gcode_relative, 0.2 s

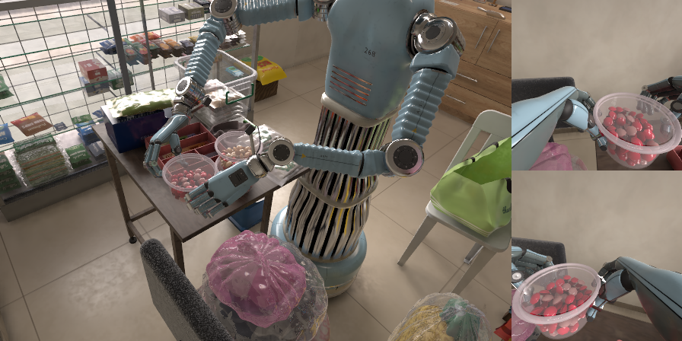R 645 -155 136, -6 59 -81, 100 8 -2, 52, tips 14 52 128, 24 121 127, 6 119 127, -11 115 122, -27 117 106. L 634 -23 135, 4 -60 -80, -99 -10 3, 50, tips 14 -52 128, 24 -120 127, 6 -118 127, -11 -113 122, -28 -116 106. Camera 976 530 797, -52 -54 -66, -76 64 7

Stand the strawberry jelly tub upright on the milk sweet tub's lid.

T1 G91 G1 X-18.5 Y-2.8 Z37.6 A-0.3 B0.2 C-0.9 S50.3
T1 M100 (index) 0.9 0.9 0.0
T2 G91 G1 X-16.1 Y-2.0 Z37.8 A-0.1 B-0.1 C-1.0 S48.0
